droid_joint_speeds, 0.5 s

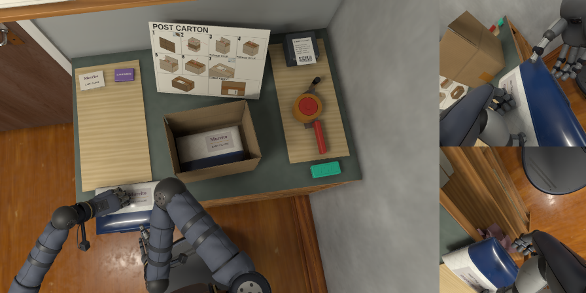R joints 84 -12 -132 124 34 -97 -32, 350 20 831, 98 7 -18, -18 0 -98, 78, tips 15 0 125, 21 94 126, 4 93 125, -13 94 122, -27 91 108. L joints 52 40 -61 105 81 -66 -45, 474 75 857, 14 -1 -99, 9 100 0, 51, tips 15 -14 124, 21 -81 125, 4 -79 125, -12 -75 122, -28 -77 109. Torso joints 672. Base. Camera 262 -232 2034, 20 -10 -97, -44 -90 0

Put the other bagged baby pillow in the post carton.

[0.00, 0.00, 0.00, 0.00, 0.00, 0.00, 0.00, 0.19, 0.000, 0.000, 0.000, 0.000, 0.000, 0.000, 0.000, 0.000, 0.000, 0.000, 0.000, 0.000, 0.000, 0.000, 0.000, 0.00, 0.00, 0.00, 0.00, 0.00, 0.00, 0.00, 0.48, 0.000, -0.002, 0.000, 0.001, 0.002, -0.001, 0.000, 0.000, 0.000, 0.000, 0.000, 0.000, 0.000, 0.000, 0.000, 0.000, 0.000, 0.000, 0.000]
